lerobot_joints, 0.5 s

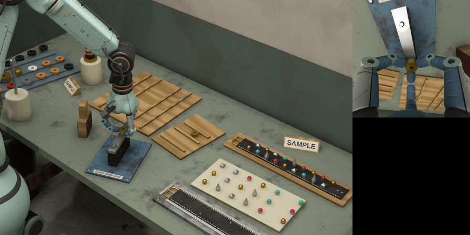R joints 45 6 121 11 46 -122, 259 -263 77, -1 1 -100, 35 94 0, 19, tips 0 -18 132, 15 9 132, -14 8 132. Torso joints 147. Base. Camera -756 -1235 1133, 65 49 -58, 62 -78 2
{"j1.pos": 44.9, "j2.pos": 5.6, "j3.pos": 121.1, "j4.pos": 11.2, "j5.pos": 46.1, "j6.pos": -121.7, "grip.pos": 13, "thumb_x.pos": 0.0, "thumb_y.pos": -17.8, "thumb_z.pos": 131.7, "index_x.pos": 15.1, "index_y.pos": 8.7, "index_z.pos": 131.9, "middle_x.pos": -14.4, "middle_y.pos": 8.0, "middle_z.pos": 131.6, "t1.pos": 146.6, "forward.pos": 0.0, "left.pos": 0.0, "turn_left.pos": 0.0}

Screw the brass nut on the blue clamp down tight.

{"j1.pos": 44.8, "j2.pos": 5.7, "j3.pos": 120.9, "j4.pos": 11.1, "j5.pos": 46.3, "j6.pos": -68.6, "grip.pos": 2, "thumb_x.pos": 0.0, "thumb_y.pos": -12.3, "thumb_z.pos": 129.4, "index_x.pos": 5.9, "index_y.pos": 3.8, "index_z.pos": 126.4, "middle_x.pos": -6.7, "middle_y.pos": 3.4, "middle_z.pos": 126.9, "t1.pos": 146.6, "forward.pos": -0.1, "left.pos": 0.1, "turn_left.pos": 0.0}
